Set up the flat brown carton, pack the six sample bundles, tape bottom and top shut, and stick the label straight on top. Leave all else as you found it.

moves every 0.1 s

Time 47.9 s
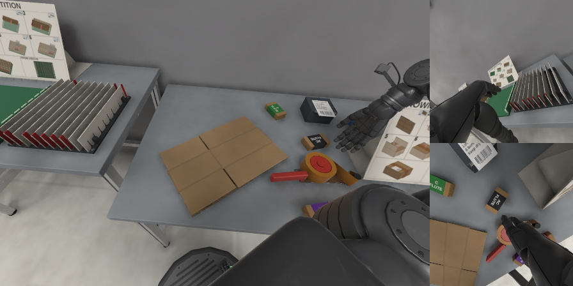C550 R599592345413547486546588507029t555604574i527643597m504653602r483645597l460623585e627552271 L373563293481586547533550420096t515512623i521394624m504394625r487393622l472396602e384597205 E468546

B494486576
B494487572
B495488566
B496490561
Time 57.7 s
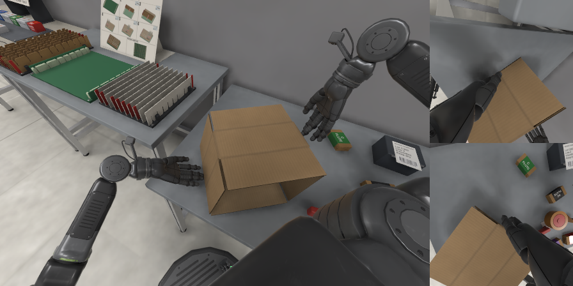C550 R557577339422562488561579510018t555604574i527643597m504631621r483645597l460623585e624550283 L489609327591470527471405490029t556396574i527360601m501346602r483358601l460377585e421617236 E468546

Rm500507495 Li500497496m502491483
Rm500510493 Lm502494489
Rm500510493 Lm502493487
Rm501507495 L499503500m501494489
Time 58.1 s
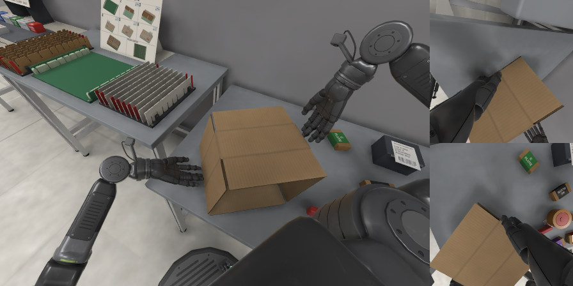C550 R556576339420559488558581510025t555604574i527643597m504644612r483645597l460623585e625550282 L489609327591469527471405490029t556396574i526360601m503346598r483358601l460377585e421618236 E468546

Rm501504496 Lm501493489
Rm501504496 Lm502493490
Rm500503496
Rm500504496 Lm502493492
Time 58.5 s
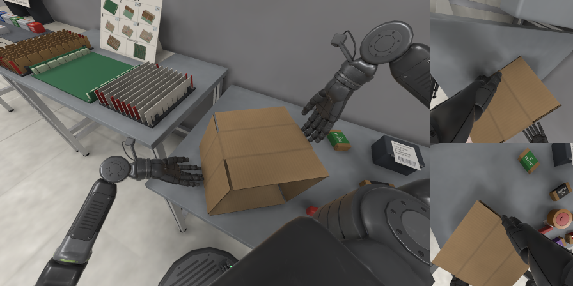C550 R556576339420558489557581510028t555604574i527643597m505650606r483645597l460623585e625550282 L489609327591469527471405490029t556396574i526360601m504346597r483358601l460377585e421618236 E468546

hold
Rm499502498 Lm502494493
Rm499502498r500499502 Lm502494493
Lm502494494
Rm500501499r500499502 Lm502494494
Lm502494494
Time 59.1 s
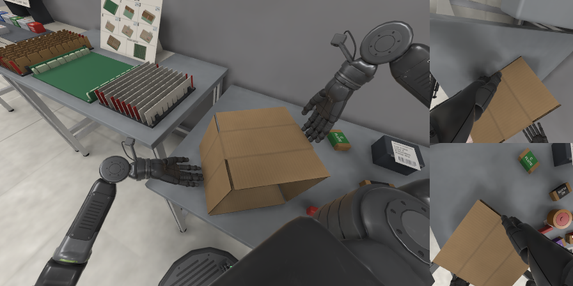C550 R556576339420558488558581510030t555604574i527643596m504654602r483645597l460623585e625550282 L489609327591469527471405490029t556396574i526360601m504346599r483358601l460377585e421618236 E468546

hold
Lm503495494r500501500
Lm503495494r499497496
Lm503495494
